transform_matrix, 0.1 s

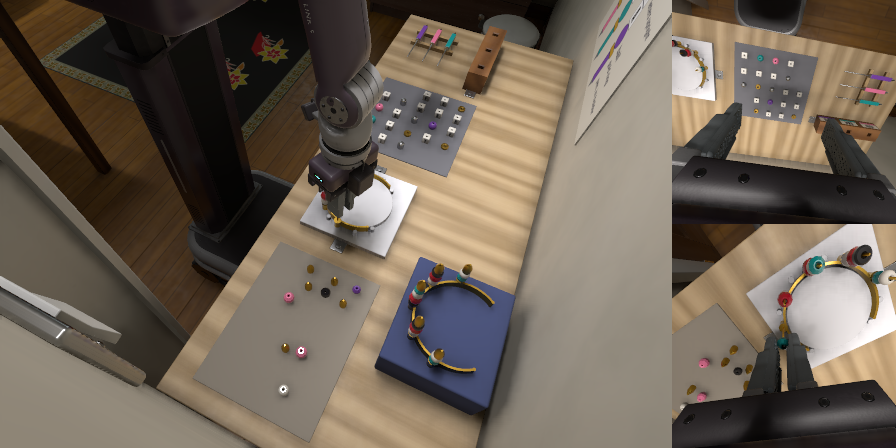R 367 -213 861, -1 0 -100, 34 94 0, 13. L 345 137 1062, 0 0 -100, 0 100 0, 94. Base. Camera 518 -566 1398, -22 49 -84, 90 44 3
right matrix: -0.939 0.343 -0.008 0.367 0.343 0.939 0.000 -0.213 0.008 -0.003 -1.000 0.861; gripper: 0.013
left matrix: -1.000 0.001 -0.002 0.345 0.001 1.000 -0.004 0.137 0.002 -0.004 -1.000 1.062; gripper: 0.094
base: 0.000 0.000 0.000

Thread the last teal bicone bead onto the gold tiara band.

right matrix: -0.939 0.344 -0.007 0.368 0.344 0.939 0.000 -0.213 0.007 -0.002 -1.000 0.856; gripper: 0.007
left matrix: -1.000 0.001 -0.003 0.345 0.001 1.000 -0.004 0.136 0.003 -0.004 -1.000 1.062
base: 0.000 0.000 0.001
